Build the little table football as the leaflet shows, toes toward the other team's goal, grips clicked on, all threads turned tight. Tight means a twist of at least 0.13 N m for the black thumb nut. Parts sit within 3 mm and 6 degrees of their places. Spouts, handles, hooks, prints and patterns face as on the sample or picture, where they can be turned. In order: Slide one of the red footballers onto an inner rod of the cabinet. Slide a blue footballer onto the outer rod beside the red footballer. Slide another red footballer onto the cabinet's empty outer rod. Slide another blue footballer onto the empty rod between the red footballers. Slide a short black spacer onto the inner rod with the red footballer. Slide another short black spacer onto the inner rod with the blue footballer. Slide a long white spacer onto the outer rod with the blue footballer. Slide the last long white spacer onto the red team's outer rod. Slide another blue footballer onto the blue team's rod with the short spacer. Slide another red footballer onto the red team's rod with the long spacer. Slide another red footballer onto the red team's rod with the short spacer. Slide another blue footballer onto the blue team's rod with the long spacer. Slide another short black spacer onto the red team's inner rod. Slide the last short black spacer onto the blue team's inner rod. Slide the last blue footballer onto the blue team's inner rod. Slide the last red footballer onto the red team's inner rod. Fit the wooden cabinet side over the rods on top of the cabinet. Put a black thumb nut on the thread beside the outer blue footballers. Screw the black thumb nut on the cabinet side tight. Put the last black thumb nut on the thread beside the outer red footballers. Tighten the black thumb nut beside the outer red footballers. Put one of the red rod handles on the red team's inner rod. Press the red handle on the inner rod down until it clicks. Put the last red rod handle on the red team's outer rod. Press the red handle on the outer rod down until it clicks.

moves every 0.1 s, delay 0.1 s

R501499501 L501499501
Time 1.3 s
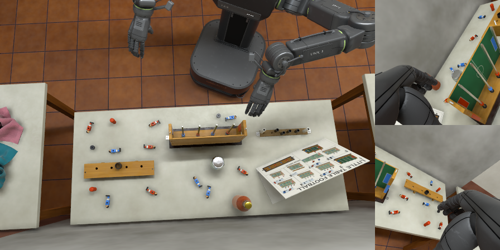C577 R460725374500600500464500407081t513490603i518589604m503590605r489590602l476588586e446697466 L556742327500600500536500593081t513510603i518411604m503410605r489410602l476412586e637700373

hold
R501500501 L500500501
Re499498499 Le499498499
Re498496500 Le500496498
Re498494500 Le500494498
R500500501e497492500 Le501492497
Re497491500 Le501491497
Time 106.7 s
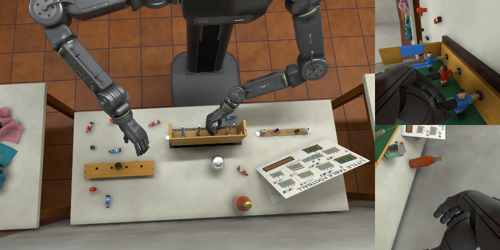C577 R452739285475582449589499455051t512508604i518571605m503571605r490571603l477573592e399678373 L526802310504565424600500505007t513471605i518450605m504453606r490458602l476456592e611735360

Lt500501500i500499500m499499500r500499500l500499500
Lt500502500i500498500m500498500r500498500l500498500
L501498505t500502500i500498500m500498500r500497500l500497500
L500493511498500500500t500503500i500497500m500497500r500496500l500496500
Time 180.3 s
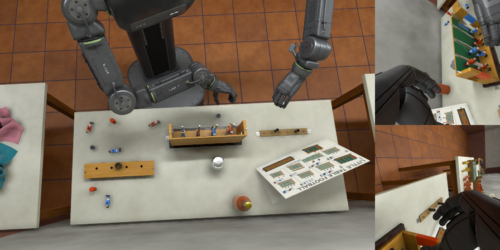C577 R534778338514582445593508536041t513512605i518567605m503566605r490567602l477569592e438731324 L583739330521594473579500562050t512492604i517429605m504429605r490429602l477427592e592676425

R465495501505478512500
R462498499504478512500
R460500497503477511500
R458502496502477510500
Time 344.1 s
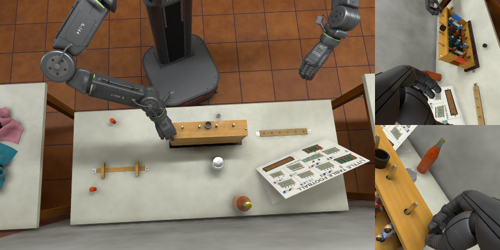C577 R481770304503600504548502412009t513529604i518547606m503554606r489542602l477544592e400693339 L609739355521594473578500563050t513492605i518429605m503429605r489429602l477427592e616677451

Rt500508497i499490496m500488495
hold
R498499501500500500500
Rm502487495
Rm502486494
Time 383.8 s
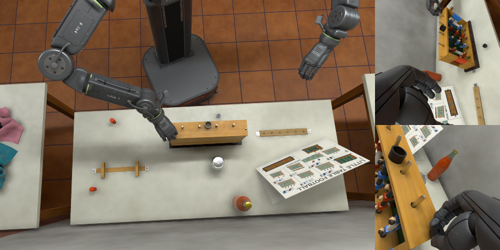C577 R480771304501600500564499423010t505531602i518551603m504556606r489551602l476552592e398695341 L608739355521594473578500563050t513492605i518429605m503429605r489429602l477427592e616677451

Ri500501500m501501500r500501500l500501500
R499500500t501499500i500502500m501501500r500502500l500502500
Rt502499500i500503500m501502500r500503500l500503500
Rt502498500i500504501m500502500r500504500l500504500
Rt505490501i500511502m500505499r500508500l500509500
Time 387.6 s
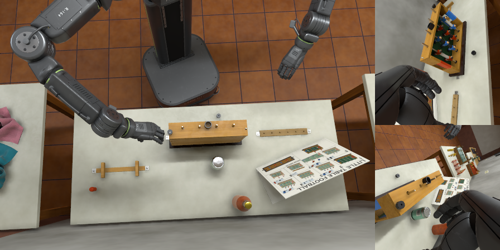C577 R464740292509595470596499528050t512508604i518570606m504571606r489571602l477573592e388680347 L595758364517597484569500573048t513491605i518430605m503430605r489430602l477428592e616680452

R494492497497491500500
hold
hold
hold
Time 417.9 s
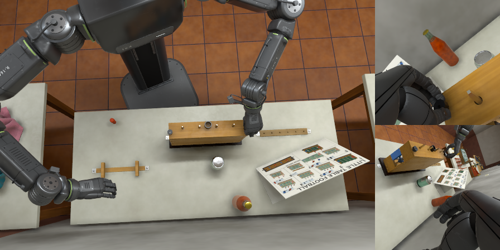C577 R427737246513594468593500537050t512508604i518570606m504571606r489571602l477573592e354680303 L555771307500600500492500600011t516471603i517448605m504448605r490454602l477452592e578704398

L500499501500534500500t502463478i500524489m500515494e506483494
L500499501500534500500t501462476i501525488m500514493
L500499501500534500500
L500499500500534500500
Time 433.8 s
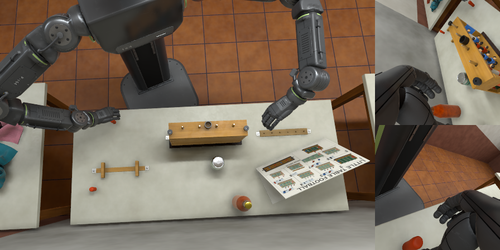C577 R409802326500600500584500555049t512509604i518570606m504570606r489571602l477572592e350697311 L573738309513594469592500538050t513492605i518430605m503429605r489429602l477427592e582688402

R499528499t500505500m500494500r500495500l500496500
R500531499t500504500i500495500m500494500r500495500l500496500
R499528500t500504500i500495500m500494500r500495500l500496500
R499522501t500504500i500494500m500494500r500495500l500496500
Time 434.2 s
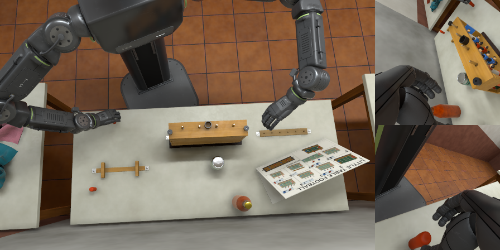C577 R409811325499600501584500554036t513515604i518564606m504562606r489564602l477566592e354704310 L573738309513594469592500538050t513492605i518430605m503429605r489429602l477427592e582688402

R499513501t500504500i500494500m500494500r500494500l500496500
Rt500504500i500494500m500494500r500494500l500496500
Rt500504500i500494500m500494500r500494500l500496500
Rt500504500i500494500m500494500r500494500l500496500
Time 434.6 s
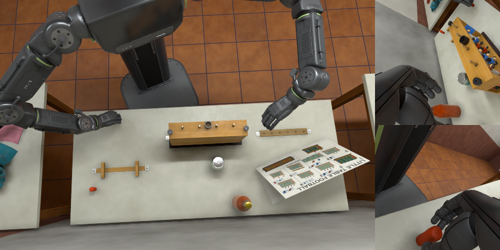C577 R409815325499600501584500554024t513519604i518557606m504555606r489557603l477561592e355707311 L573738309513594469592500538050t513492605i518430605m503429605r489429602l477427592e582688402

Rt500504500i500494500m500494500r500494500l500495500
Rt500505500i500494500m500494500r500494500l500495500
Rt499500500i500494500m500499499r500494500l500494500
Rt500504499i500497499m500497498r500493500l500493500
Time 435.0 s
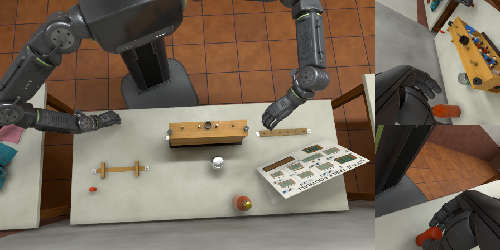C577 R409815325499600501584500554016t513521605i518550606m504550607r489550603l477555592e355707311 L573738309513594469592500538050t513492605i518430605m503429605r489429602l477427592e582688402

Rt501511497i499495498m500496498l500491500
Rt501515496
Ri499495498
Ri500493498m500494498r500499499l500498500
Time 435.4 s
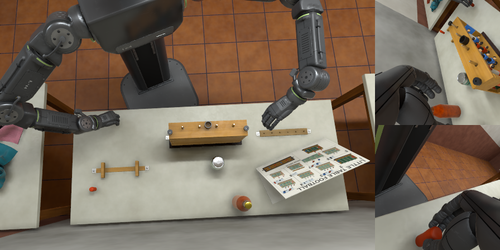C577 R409815325499600501584500554015t513523604i518550606m503550606r489544603l476547592e355707311 L573738309513594469592500538050t513492605i518430605m503429605r489429602l477427592e582688402

R500497501t501512497i500492497
R500492501
R503481502500500499500
R510469504501500499500e495478493
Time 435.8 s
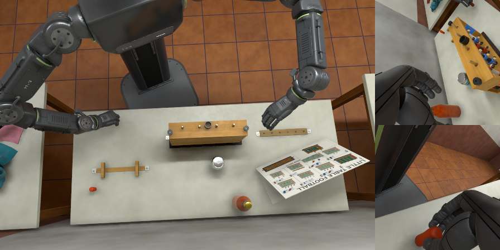C577 R409814325499600501584500554014t513523604i518549606m503550606r489543602l476545592e355706311 L573738309513594469592500538050t513492605i518430605m503429605r489429602l477427592e582688402

R521459508503500498500e497477491
R536455510t500513497e501482489
R548454511503500498500t500515496e504491491
R555455510503500499500t501517495i499491497m501494497e509498489
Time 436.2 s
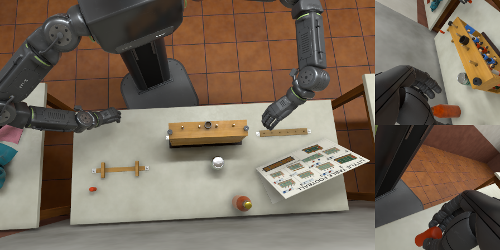C577 R417801328501600503584498554014t513523604i518549605m503549606r489543602l476545592e354699308 L573738309513594469592499538050t513492605i518430605m503429605r489429602l477427592e582689402

R559456507m501493497
R560458504
R561460500
R562462498501501499500
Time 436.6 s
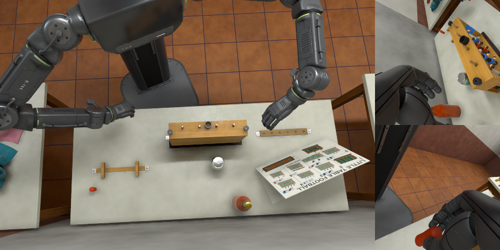C577 R433788330501600505584496555014t513523604i518550606m503550606r489543602l476545592e357700304 L573738309513594469592500538050t513492605i518430605m503429605r489429602l477427592e582688402

R563463495
R563464492
R563464490500500499500t500514496i499492497m500493497
R563465487t500511497i499493497m500494497
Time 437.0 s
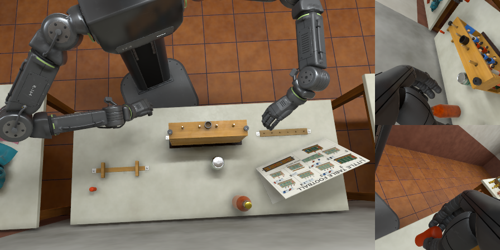C577 R454776328502600506584495554014t513524604i518550606m503550606r489543602l476545592e369703296 L573738309513594469592499538050t513492605i518430605m503429605r489429602l477427592e582688402

R563467485499500500500e556496473
R563468483t500512496
R563470480499500500500t500515496i500492498
R562471478498500500500t500516495i500491497m501494497
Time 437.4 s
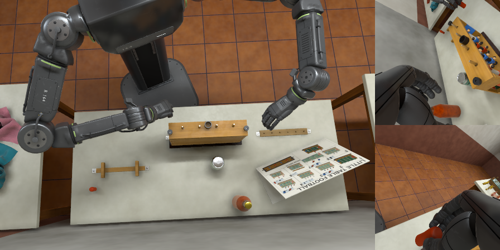C577 R475765323501600505584496554014t513523604i517550605m503549606r489543602l476545592e388703287 L573738309513594469592499538050t513492605i518430605m503429605r489429602l477427592e582688402

R562473476t500517495m501493497
R562475473497500500500
R556481474497500500500
R545489478496500500500
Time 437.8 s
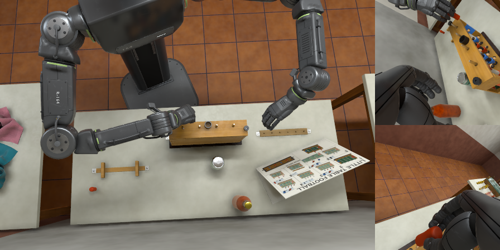C577 R496756315500600504584498555014t512523604i518549605m503550606r489543602l476545592e407700283 L573738309513594469592500538050t513492605i518430605m503429605r489429602l477427592e582688402

R529496485
hold
R504500496
Rt502514496i499492497m500493497
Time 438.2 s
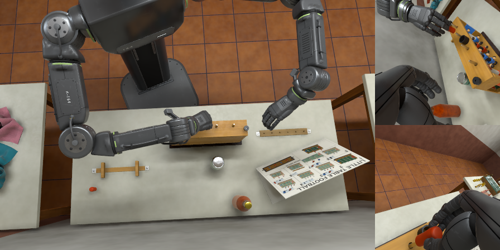C577 R509754309500600501584500555014t512523604i518549605m504550606r489543602l476545592e418699283 L574738309513594469592500538050t513492605i518430605m503429605r489429602l477427592e582688402

Rt501512497i499494498m500494498
hold
hold
hold
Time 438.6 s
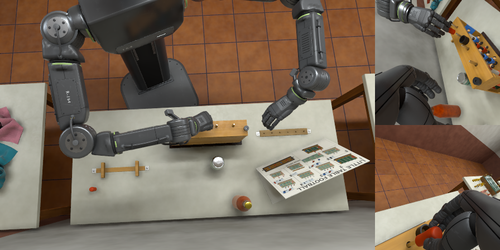C577 R509754309500600500584500555014t512523604i518550605m503550606r489543602l476545592e418699283 L573738309513594469592500538050t513492605i518430605m503429605r489429602l477427592e582688402

R497500501
hold
hold
hold
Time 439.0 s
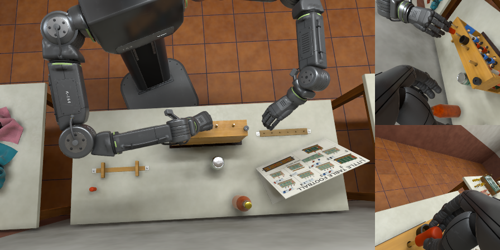C577 R509754309500600500584500555014t512523604i518550605m503550606r489543602l476545592e418699283 L573738309513594469592500538050t513492605i518430605m503429605r489429602l477427592e582688402

hold
R499501501499500500500
R499503501498500499500
R499505502e501499500
R498505502498500498500
R498505502
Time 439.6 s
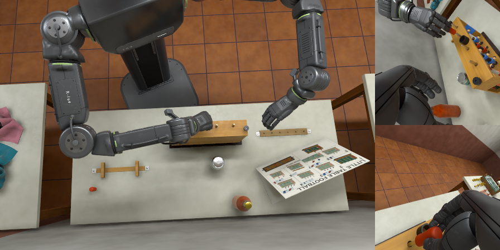C577 R509755309501600499584500555014t512523604i518550605m503550606r489543602l476545592e418699283 L573738309513594469592500538050t513492605i518430605m503429605r489429602l477427592e582688402

R498505501
R499506501
R499506500
R499505501
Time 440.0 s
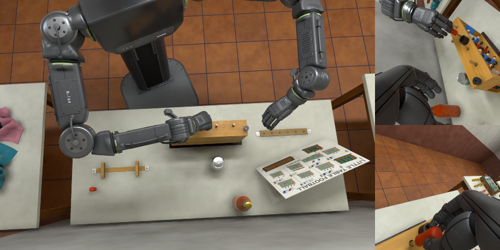C577 R509757309502600498584500555014t512523604i518550605m503550606r489543602l476545592e418700283 L573738309513594469592500538050t513492605i518430605m503429605r489429602l477427592e582688402

R498504501
R498502501
hold
hold
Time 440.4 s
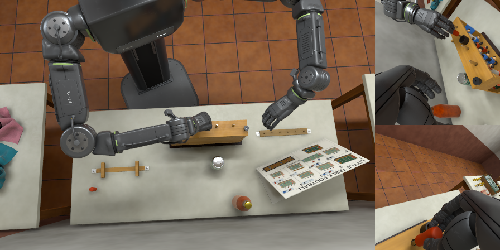C577 R509758309502600498584500555014t512523604i518550605m503550606r489543602l476545592e418700283 L573738309513594469592500538050t513492605i518430605m503429605r489429602l477427592e582688402

Ri500493498m501494497
Rt502522492i499488495m501491495
R499500501t504532485i499482492m501488494
R499501501t504533485
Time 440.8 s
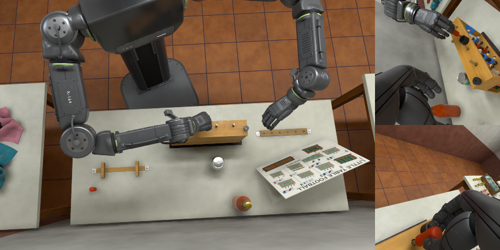C577 R509759309502600498584500555013t513524604i518549605m503550606r489543602l476545592e418701283 L573738309513594469592500538050t513492605i518430605m503429605r489429602l477427592e582688402

R499502501i499482492m501487494r500499500l501499500
R499503500
R499504500m500485493
R499505500
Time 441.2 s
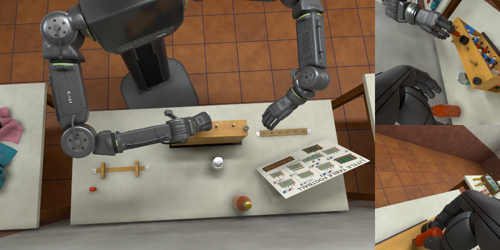C577 R509759309502600498584500555013t513524604i514549605m504550606r489542602l477544592e418701284 L573738309513594469592500538050t513492605i518430605m503429605r489429602l477427592e582688402

R498505501
R498505501
R498506500t500533484i503480491m502488494
R498507500t501537481i502477489m502486493
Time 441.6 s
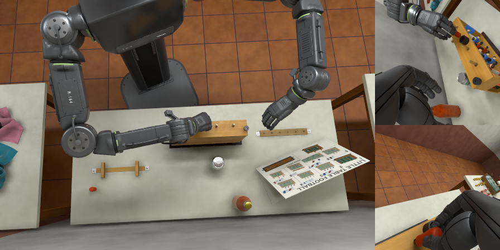C577 R509761309502600498584499555012t515525604i514550605m502549606r489542602l477544592e418702284 L573737309513594469592500538050t513492605i518430605m503429605r489429602l477427592e582688402

R498509500t501540477i502475487m502485492
R498511500500500501500t502542475i501474487m502484492
R499512500t502541475i498476487m502483491
R499512500t505541474m503485492
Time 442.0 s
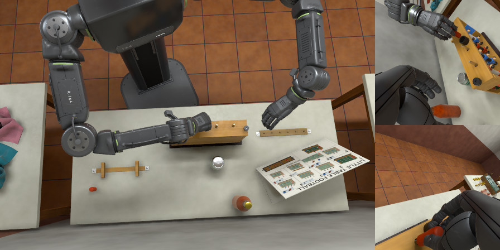C577 R509762309502600498584500555004t516531602i518544604m501551606r489542602l477544592e418703284 L573737309513594469592500538050t513492605i518430605m503429605r489429602l477427592e582688402

Rt503535478i498482490m504481490
Rt501529480i498478488m501483492r500497500l500497500
Rt500525482m503487494
Rt500525482i497474487m502488495
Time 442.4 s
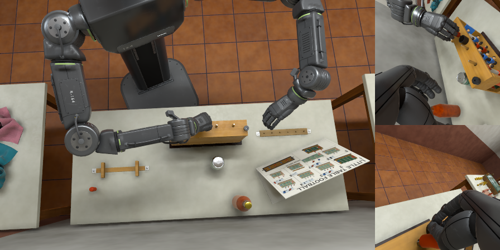C577 R510764310502600498584500555000t519543598i518546605m504543603r489541602l477542592e419704285 L574738309513594469592500538050t513492605i518430605m503429605r489429602l477427592e582688402

Rm500487494r500498500l500498499
R498499500500500500500i498473485
Rt501526481i497472485m502486494
Rm501486493
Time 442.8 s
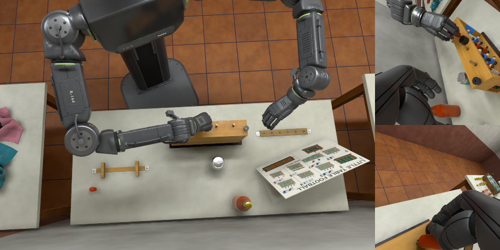C577 R510764310502600498583500555000t518543599i518547606m504542604r489538602l477540591e419704285 L574738309513594469592500538050t513492605i518430605m503429605r489429602l477427592e582688402

Rt501526480i497471485
Rt501527479i497470484m501486492
Rt501527480i497472486
Rt500520486i497477489m501492495r500504501l499504501
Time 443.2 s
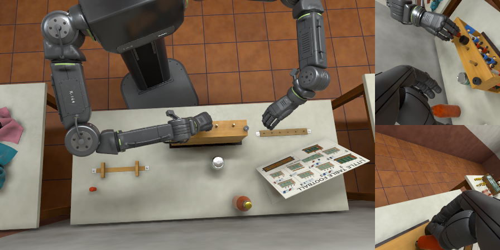C577 R510763310502600498583499555000t517543599i518547607m503541605r489538602l477540591e419703285 L574738309513594469592500538050t513492605i518430605m503429605r489429602l477427592e582688402

Rt497499499i499495497m500506500r499510501l498512502
Rt495477504i500511500m499519502r499518501l499521501
Rt495472504i500515501m499516501r499519501l500516500
Rt495468504i500512500m500513500r501512499l501509499
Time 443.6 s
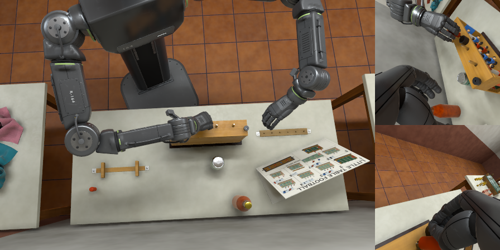C577 R510763311502600498584500555000t517540600i518552606m503552606r488551603l475555593e419703285 L573738309513594469592500538050t513492605i518430605m503429605r489429602l477427592e582688402

Rt493472502m500505499r501506499l502505499
Rt494483501i499501499l501503499
Rt499500501
Rt501508501i500499500
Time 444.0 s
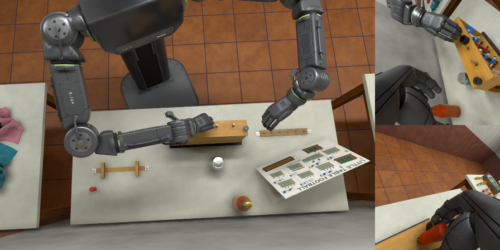C577 R510764309502600498584500555040t511509604i518561606m503560605r489560602l477562592e419704285 L573738308513594469592500538050t513492605i518430605m503429605r489429602l477427592e582688402

hold
Rt501506500i500499499
hold
R498494499
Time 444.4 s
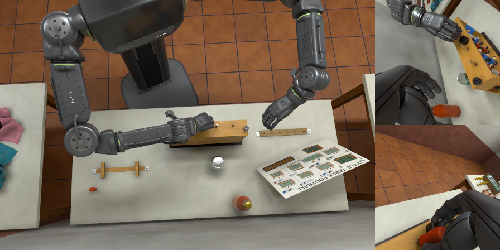C577 R510764310502600498584500555030t512518604i518560606m503560605r489560602l477562591e419704285 L573738309513594469592500538050t513492605i518430605m503429605r489429602l477427592e582688402

R496487498
R496480498
R497477499
R498475500
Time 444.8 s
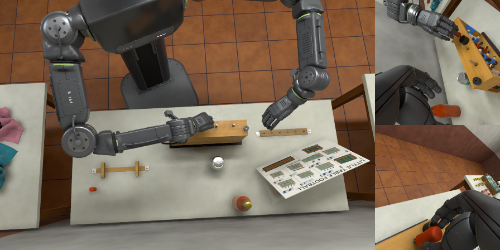C577 R509759309502600498584500555029t512518604i518560605m503560605r489560602l477562591e418701284 L573738309513594469592500538050t513492605i518430605m503429605r489429602l477427592e582688402

R499475501
R499481500501501501500
R498489499502500502500
R498495498502500502500
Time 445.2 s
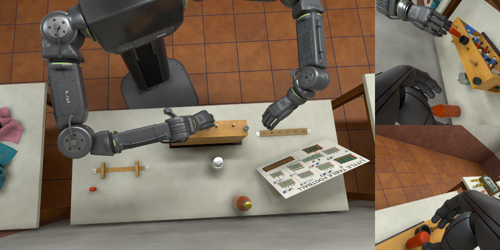C577 R509752309501600499584500554029t512518604i518560605m503560605r489560602l477562591e418698283 L573738309513594469592500538050t513492605i518430605m503429605r489429602l477427592e582688402

R498498499
hold
hold
R499500501t500504500i500496500m500496500r500495500l500495500
R499500502501500500500i500495500m500495500
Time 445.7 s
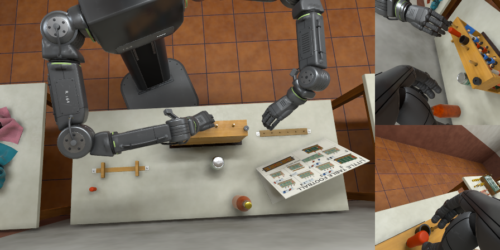C577 R509752308500600500584500555029t512518604i518560605m503560605r489560602l477562591e418698283 L573738309513594469592500538050t513492605i518430605m503429605r489429602l477427592e582688402

Rt500504500i500495500m500495500r500495500l500495500
Rt500504500i500495500m500495500r500495500l500495500
Rt500504500i500495500m500495500r500495500l500495500
Rt500504500i500495500m500495500r500495500l500495500
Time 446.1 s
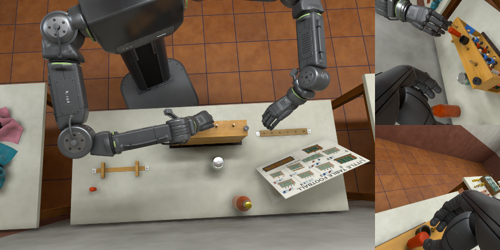C577 R509752309500600501584500555016t513524604i518553605m503553605r489552602l476554592e418698283 L573738309513594469592500538050t513492605i518430605m503429605r489429602l477427592e582688402

Rt500504500i500495500m500495500r500495500l500495500
Rt500504500i500495500m500495500r500495500l500495500
Rt500504500i500494500m500495500r500495500l500495500
Rt500504500i500494500m500495500r500494500l501495500
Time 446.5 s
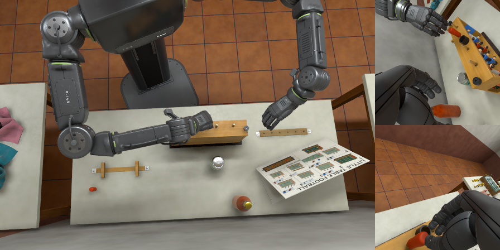C577 R509752309500600501584500555006t513528604i518547606m503547605r489546602l476548592e418698283 L573738309513594469592500538050t513492605i518430605m503429605r489429602l477427592e582688402

R499500501t500504500i500495500m500495500l501496500
Rt500504500
Rt500505500
Rt500505500l500499500
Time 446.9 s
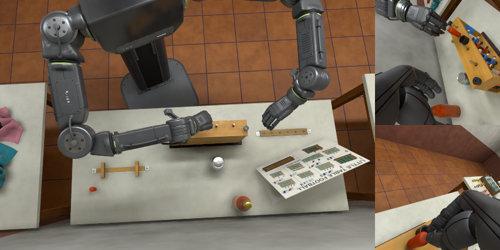C577 R509752309500600501584500555000t513533605i518542606m503542605r489542602l477544592e418698283 L573738309513594469592500538050t513492605i518430605m503429605r489429602l477427592e582688402

Rt500503499i500498499m500499499
Rt500504498i500497499
Ri500498499
Rt501505499i500498500m500499500
R499500500t501505499
R499502500
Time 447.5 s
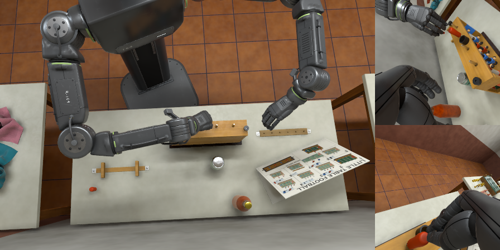C577 R509752309500600501584500555000t512533604i518541605m503541605r489542602l477544592e418698283 L573738309513594469592500538050t513492605i518430605m503429605r489429602l477427592e582688402

R499504501i499497499
R499505501
R499505501
R499505501
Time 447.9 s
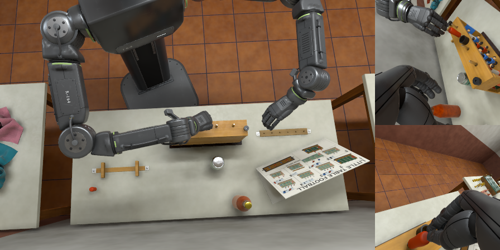C577 R509754309500600501584500555000t512535604i518542606m503541605r489542602l477544592e418699283 L573738309513594469592500538050t513492605i518430605m503429605r489429602l477427592e582688402

R498506501i500497499
R498506501
R498506500
R499506500
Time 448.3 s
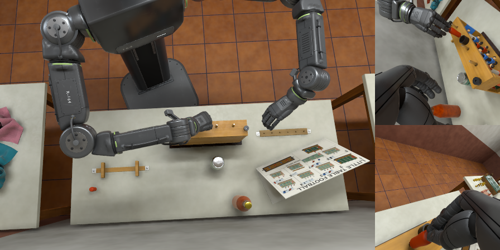C577 R509755309500600501584500555000t512534604i518542606m503541605r489542602l477544592e418700283 L573738309513594469592500538050t513492605i518430605m503429605r489429602l477427592e582688402

R499506501
R499506501t501506498i499496499
R498508501t502512495i499493497m500498499
R498510500t502517493i499490496m501496498
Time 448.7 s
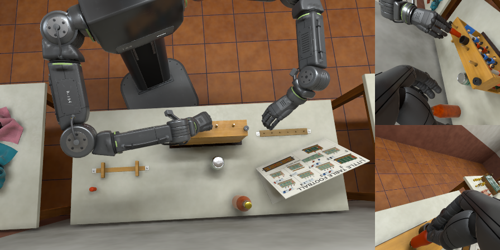C577 R509756309500600501584500555000t512534604i518542605m503541605r489542602l477544592e418701284 L573737309513594469592500538050t513492605i518430605m503429605r489429602l477427592e582688402

R498512500t503517493
R498514500
R499514500t502513495i498492497m500498499
hold
